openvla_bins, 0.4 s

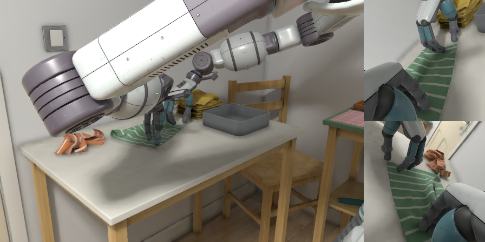R -12 -6 1360, -2 95 30, -91 11 -40, 32, tips 21 32 153, 30 84 154, 6 84 155. L -94 58 1158, -1 94 34, 30 33 -90, 31, tips 21 -32 153, 30 -84 155, 5 -84 154. Camera 439, 0 -95 -30

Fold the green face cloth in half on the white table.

127 140 132 128 128 128 69 128 128 128 128 128 128 128 128 128 127 137 133 128 128 128 68 128 128 128 128 128 128 128 128 128
